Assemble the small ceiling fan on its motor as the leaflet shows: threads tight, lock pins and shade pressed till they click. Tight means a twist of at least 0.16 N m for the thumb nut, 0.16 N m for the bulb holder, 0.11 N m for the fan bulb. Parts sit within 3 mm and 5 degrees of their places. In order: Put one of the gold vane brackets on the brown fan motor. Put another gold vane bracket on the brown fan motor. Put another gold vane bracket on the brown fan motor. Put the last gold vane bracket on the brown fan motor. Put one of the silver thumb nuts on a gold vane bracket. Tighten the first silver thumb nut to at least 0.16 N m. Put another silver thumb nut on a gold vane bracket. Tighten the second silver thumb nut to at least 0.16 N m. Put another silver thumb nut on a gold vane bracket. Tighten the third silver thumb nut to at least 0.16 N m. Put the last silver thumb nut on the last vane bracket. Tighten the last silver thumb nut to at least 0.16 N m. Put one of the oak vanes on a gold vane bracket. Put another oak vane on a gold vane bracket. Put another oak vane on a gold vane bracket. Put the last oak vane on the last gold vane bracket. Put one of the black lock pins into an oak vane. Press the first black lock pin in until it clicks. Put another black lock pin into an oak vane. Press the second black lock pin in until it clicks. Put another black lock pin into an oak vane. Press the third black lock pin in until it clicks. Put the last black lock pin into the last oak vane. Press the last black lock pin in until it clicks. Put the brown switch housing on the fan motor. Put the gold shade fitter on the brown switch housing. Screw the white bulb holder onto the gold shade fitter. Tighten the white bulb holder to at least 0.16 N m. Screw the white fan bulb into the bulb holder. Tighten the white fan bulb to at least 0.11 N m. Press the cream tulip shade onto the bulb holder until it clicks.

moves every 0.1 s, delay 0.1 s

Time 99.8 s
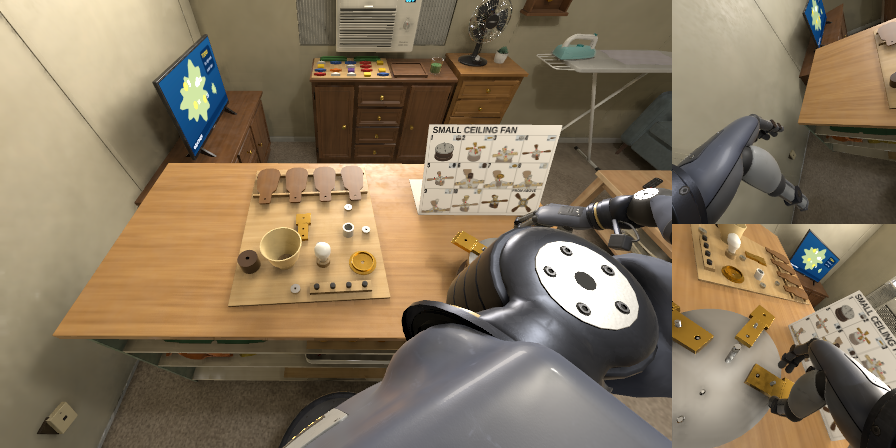C550 R627636349501600501426500568044t515517624i523576626m506576625r490540566l478539559e623559267 L384571240500600500565500424096t515512623i521394624m504394625r487393622l472396602e392548145 E460550

Re500508497 L500519500e499519501
Re500508497 L500518500e500517500
R500502500e500507498 L500516500e500515500
Re500505498 L500512500e500512500
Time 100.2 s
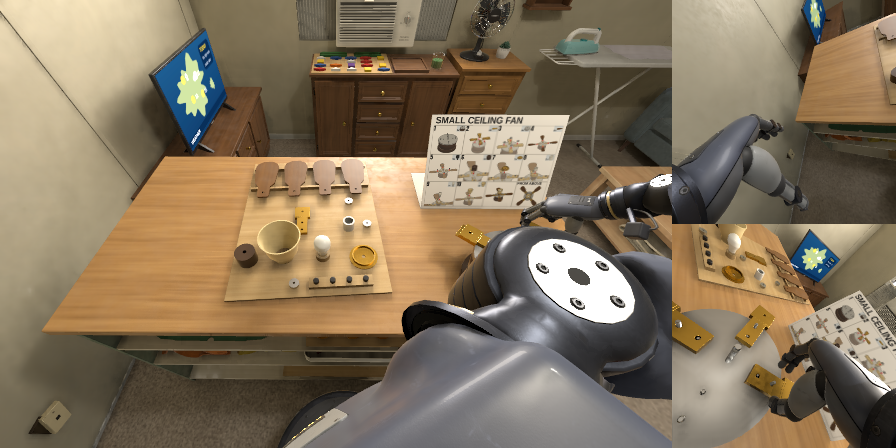C550 R627628349501600501426500568044t515517624i523576626m506576625r490540566l478539559e623555265 L384571241500600500565500424096t515512623i521394624m504394625r487393622l472396602e392548145 E460550

L500508500e500507500
Le500502499
hold
hold
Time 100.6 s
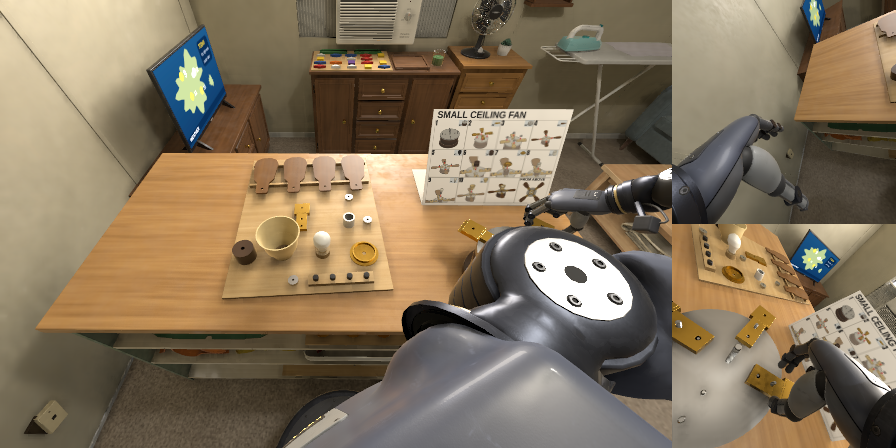C550 R627624349501600501426500568044t515517624i523576626m506576625r490540566l478539559e623553265 L384571241500600500565500424096t515512623i521394624m504394625r487393622l472396602e392548145 E460550

hold
R498500501t500499500i500501500m500501500
R488493503500498500500t500497500i500503500m500503500
R474486506500496500500
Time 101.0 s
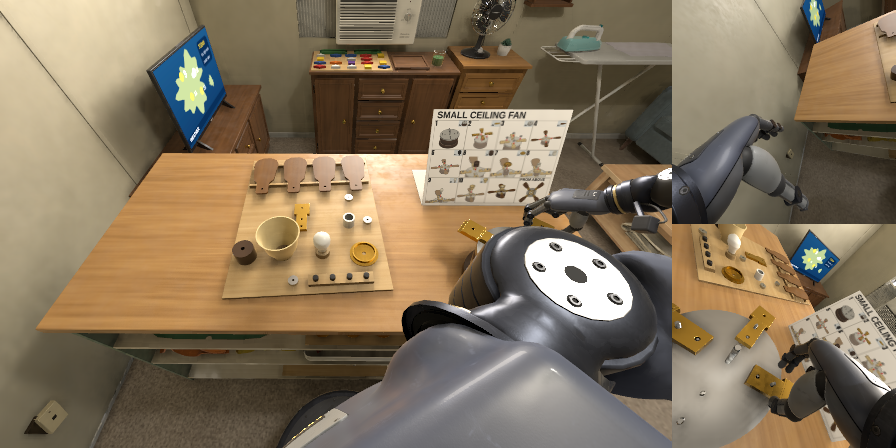C550 R626624350501600501426499567045t515516624i523577626m506577625r490540566l478539559e623553265 L384571241500600500565500424096t515512623i521394624m504394625r487393622l472396602e392548145 E460550

R457488510499494500500
R444495513499492500500
R439501514500491500500
R438504515500491500500
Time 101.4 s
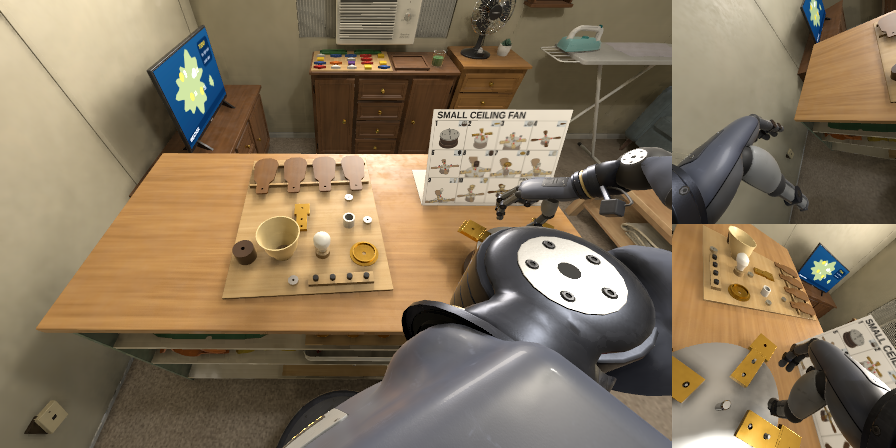C550 R607620354501600501420500560050t515514624i523579625m506579625r490540566l478539559e623548267 L384571241500600500565500424096t515512623i521394624m504394625r487393622l472396602e392548145 E460550

R439506515500491501500
R439507514500491501500
R439508514500491500500
R439509514500491500500
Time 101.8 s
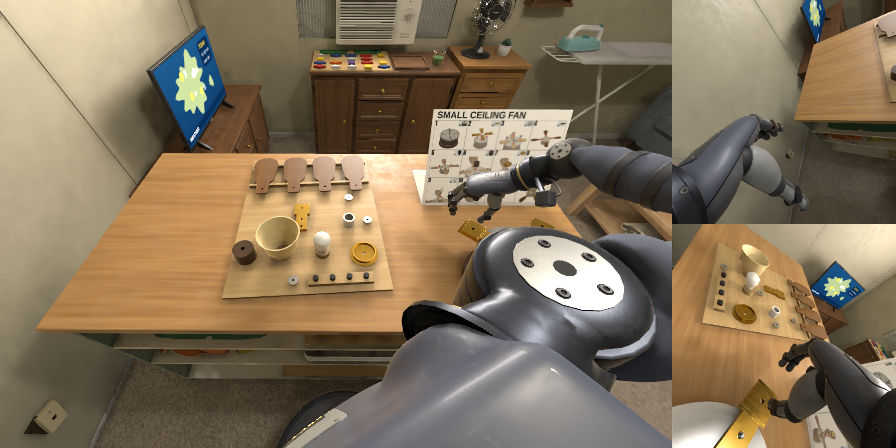C550 R580622360501600500412500548050t515514624i523579625m506579625r490540566l478539559e622547279 L384571241500600500565500424096t515512623i521394624m504394625r487393622l472396602e392548145 E460550

R439510514500491501500
R439510515501491501500
R440511515501491500500
R440511515500491500500
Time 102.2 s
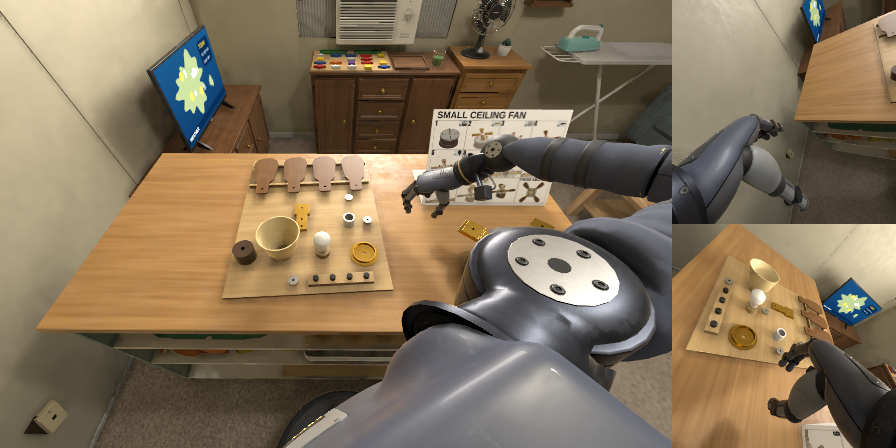C550 R553626367500600500406500535050t515514624i523579625m506579625r490540566l478539559e618547298 L384571241500600500565500424096t515512623i521394624m504394625r487393622l472396602e392548145 E460550

R440511514500491500500
R439511514501491501500
R439513514500491501500
R440513514500491500500
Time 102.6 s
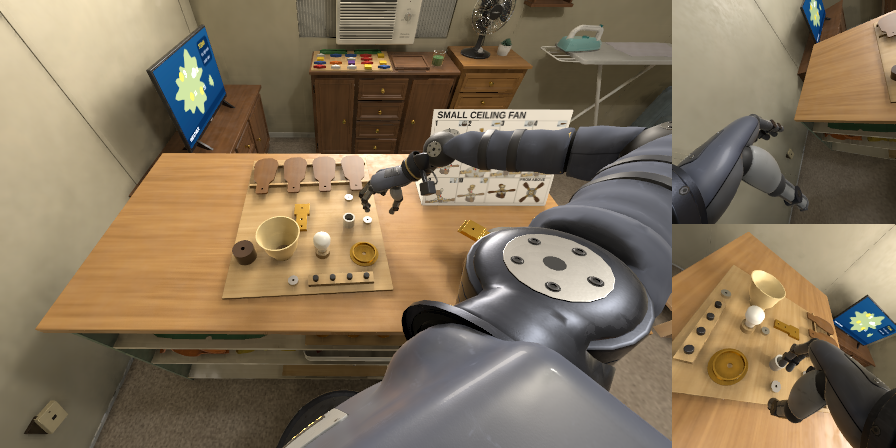C550 R527631373500600500402500522050t515514624i523579625m506579625r490540566l478539559e607551320 L384571241500600500565500424096t515512623i521394624m504394625r487393622l472396602e392548145 E460550

R440513514501491500500
R440514514501492500500
R441516514500492500500
R442518514500491500500e446514531
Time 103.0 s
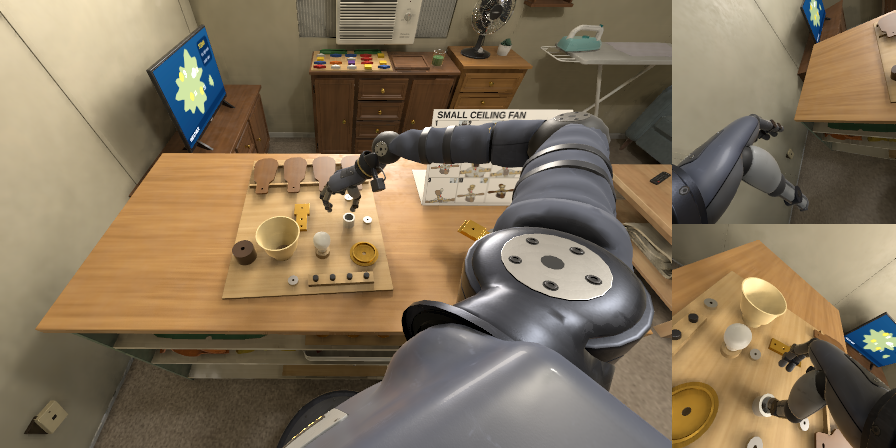C550 R500637379500600500400500509050t515514624i523579625m506579625r490540566l478539559e589558338 L384571241500600500565500424096t515512623i521394624m504394625r487393622l472396602e392548145 E460550

R443521514501491500500
R445522514501492501500
R458525509500494501500
R474525506501496500500
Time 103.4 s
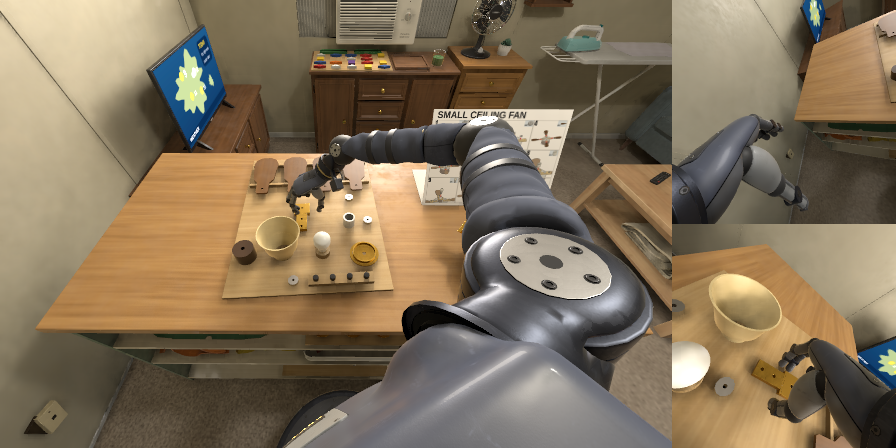C550 R476645384500600499400500496050t515514624i523579625m506579625r490540566l478539559e565566349 L384571240500600500565500424096t515512623i521394624m504394625r487393622l472396602e392548145 E460550

R489516503
hold
hold
hold
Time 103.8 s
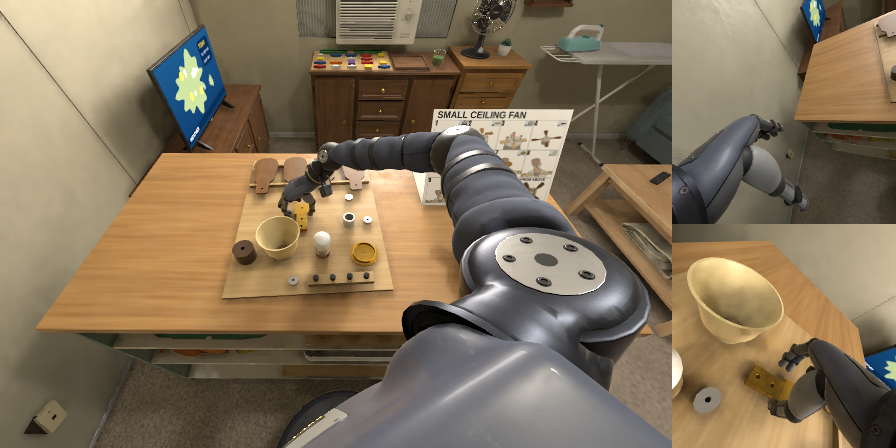C550 R471651385500600500400500494050t515514624i523579625m506579625r490540566l478539559e555571350 L384571241500600500565500424096t515512623i521394624m504394625r487393622l472396602e392548145 E460550

R500501500
hold
hold
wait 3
R501504502
